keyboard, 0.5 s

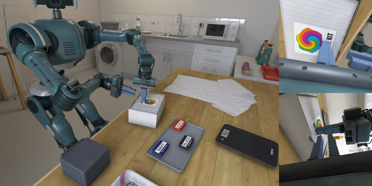R -21 388 803, 94 17 -31, 16 -99 -4, 14. L 36 416 786, 0 100 -1, -95 0 32, 0. Base. Camera 506, 1 44 90, 100 -3 0

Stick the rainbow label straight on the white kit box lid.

R> a9 r21 s24 z54 L> d1 r39 w8 z40
